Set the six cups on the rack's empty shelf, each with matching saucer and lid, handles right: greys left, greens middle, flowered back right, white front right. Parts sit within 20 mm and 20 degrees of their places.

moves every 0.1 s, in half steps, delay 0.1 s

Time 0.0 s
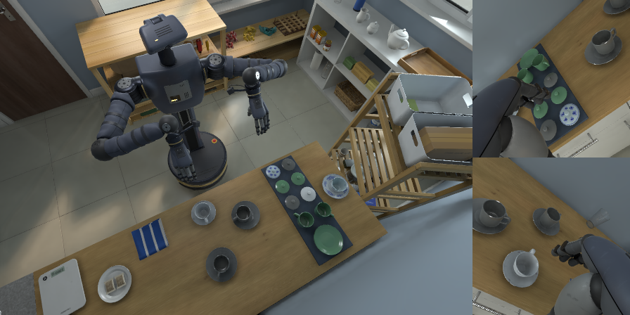C562 R449726353500600500540500408096t515488623i521606624m504606625r487607622l472604602e364704361 L522721409500600500460500591096t515512623i521394624m504394625r487393622l472396602e555709490

hold
B500500494
B500500481
B500500469
R494500499 B500500467
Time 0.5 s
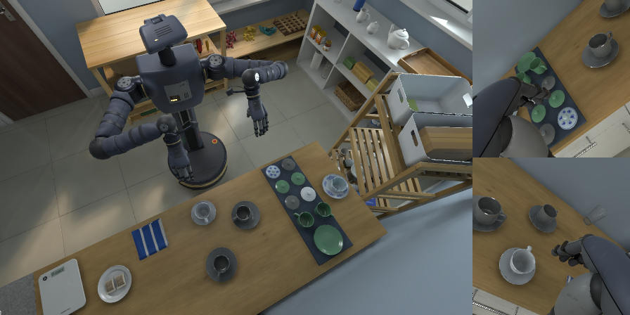C562 R445726352500600500537500407096t515488623i521606624m504606625r487607622l472604602e361704362 L519721406500600500463500593096t515512623i521394624m504394625r487393622l472396602e555709487

B500500479
R501500502
hold
hold
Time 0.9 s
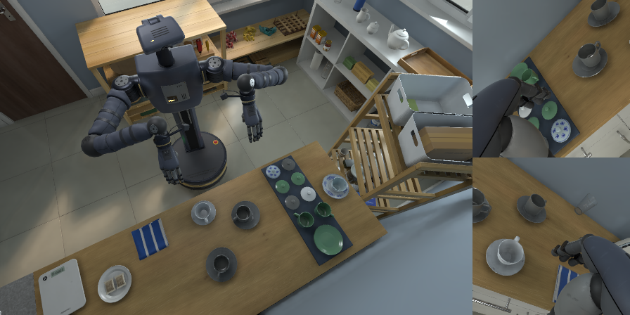C562 R437726350500600500532500405096t515488623i521606624m504606625r487607622l472604602e353704366 L514721400500600500468500595096t515512623i521394624m504394625r487393622l472396602e555709477

hold
R496500498
hold
hold
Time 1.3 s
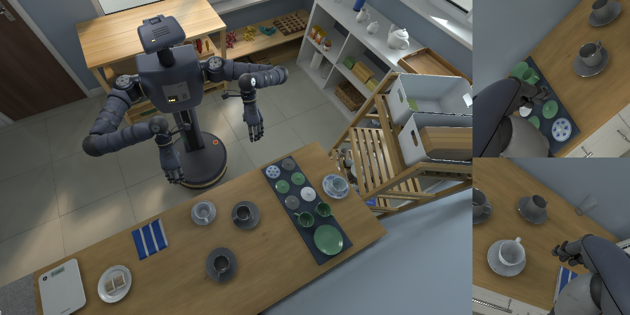C562 R438726350500600500532500405096t515488623i521606624m504606625r487607622l472604602e353704366 L515721400500600500468500595096t515512623i521394624m504394625r487393622l472396602e555709478

hold
L519516500500504500500t500495501i500504501m500505500r500505500l500503502
L539532495500510500500t500489501i500512501m500512500r500512500l500509505
L563546492500516500500t500488501i500513501m500512500r500512500
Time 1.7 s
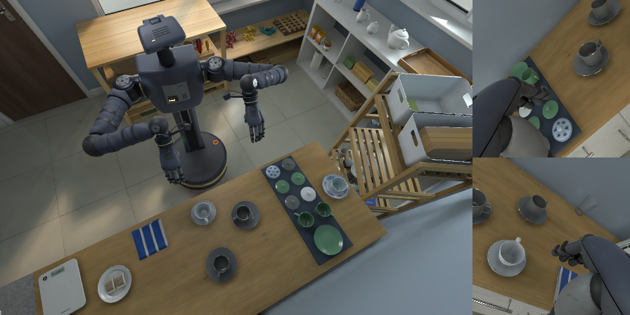C562 R438726350500600500532500405096t515488623i521606624m504606625r487607622l472604602e353704366 L518723400500600500470500595096t515509624i521397625m504397625r488396622l472397603e555710480

L584554488500520500500t500487500i500511500m500512500r500512500l501509504
L596556488500522500500t500488500i500511500m500512500r500512500l501510503
L598552487498524501500t500488500i500511500m500512500r500512500l500510502
L598550487497522499500t500487500i500511500m500512500r500512500l500512501
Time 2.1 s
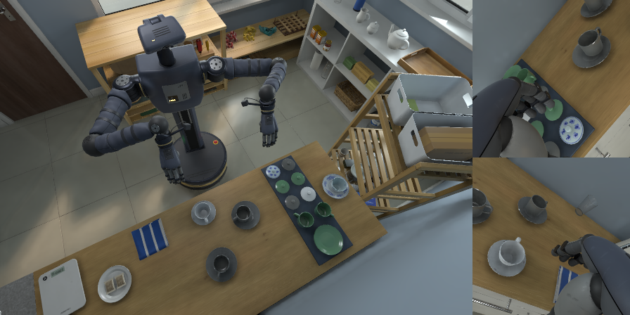C562 R438726350500600500532500405096t515488623i521606624m504606625r487607622l472604602e353704366 L536735397500600501486499599064t515493624i521414626m504413625r488413622l473411609e554710493

L598550487499522498500t500499500i500502500m500504500r500506500l500506500
L595552486499522498500t500490499i500504499m500502499r500505500l500505500
L595554486500522500500t500499500i500504500m500503500r500503500
L587558488500524500500t500497500i500505500m500505500r500504500l500504500
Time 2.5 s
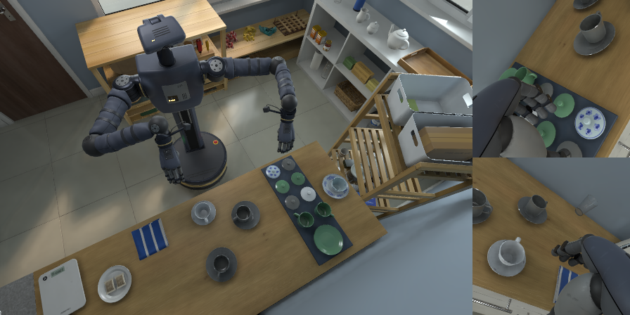C562 R438726350500600500532500405096t515488623i521606624m504606625r487607622l472604602e353704366 L561748394499600500505500600045t515482624i521422625m504421625r488423622l472421609e554712495

L572562491499524498500t500499500i500503500r500502500
L550572493499522498500t501487498i500506499
L530580495499522498500t500498500i500501500
L521586496499522498500t500492499i500505500m500503500e499524475
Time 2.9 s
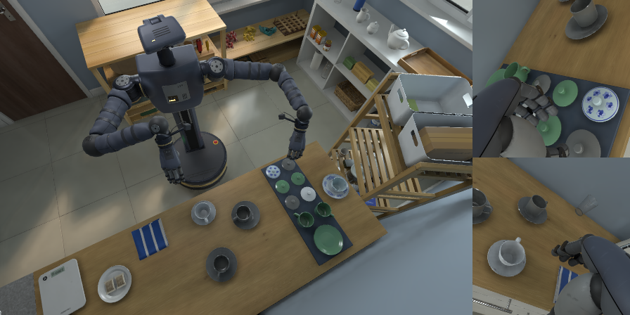C562 R438726350500600500532500405096t515488623i521606624m504606625r487607622l472604602e353704366 L572762392499600500520500598035t516476624i521428625m504425625r488425622l473423609e554717490

L520584497499522498500t499505501i500498500m500501500
L515568498499518498500i500498500
L509550499500514500500m500499500
L504524500m500499500
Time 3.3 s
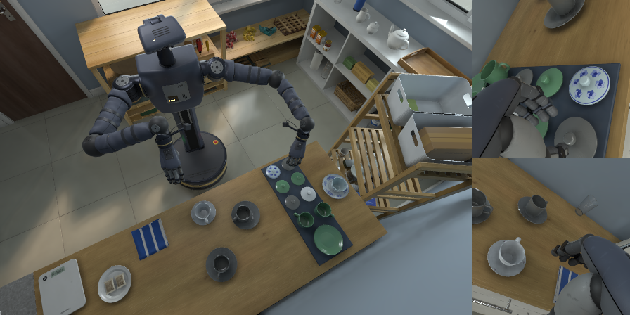C562 R438726350500600500532500405096t515488623i521606624m504606625r487607622l472604602e353704366 L576778392499600500534500594037t515479624i521426625m504426625r488425622l473423609e553723484

hold
hold
hold
hold
L500510500
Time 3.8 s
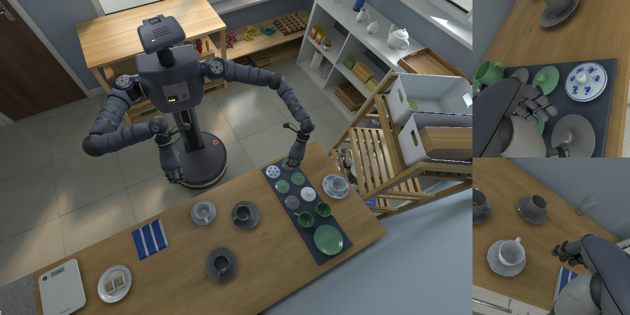C562 R438726350500600500532500405096t515488623i521606624m504606625r487607622l472604602e353704366 L576780392499600500536500593039t515480624i521426625m504426625r488425622l473423609e553724483

L500522500501500497500
L500534500
L500540500
L500536500
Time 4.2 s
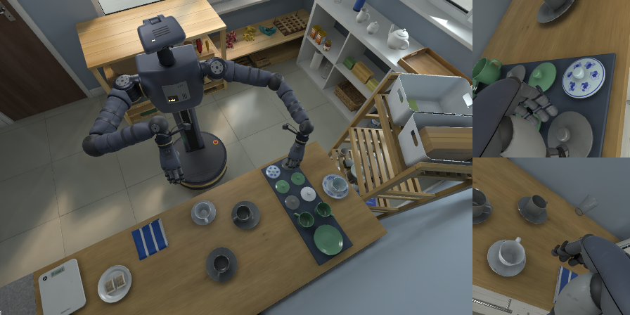C562 R438726350500600500532500405096t515488623i521606624m504606625r487607622l472604602e353704366 L576786392500600500536500593039t515480624i521426625m504426625r488425622l473423609e553727482

L500524500
L500512500
hold
hold
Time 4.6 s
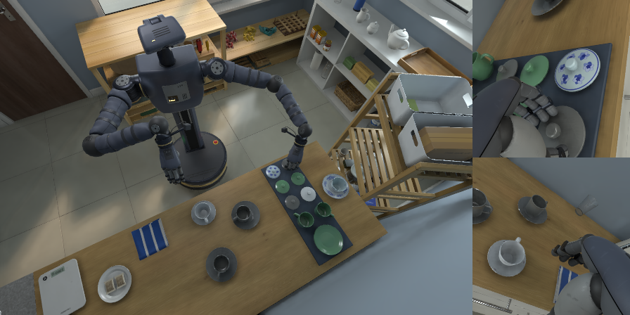C562 R438726350500600500532500405096t515488623i521606624m504606625r487607622l472604602e353704366 L577791391500600500536500593039t515480624i521426625m504426625r488425622l473423609e552728481

L498500501
hold
Lt500495500i500504500m500505500r500505500l500505500
hold
Lt500495500i500504500m500505500r500505500l500505500
Lt500496500i500504500m500505500r500505500l500505500
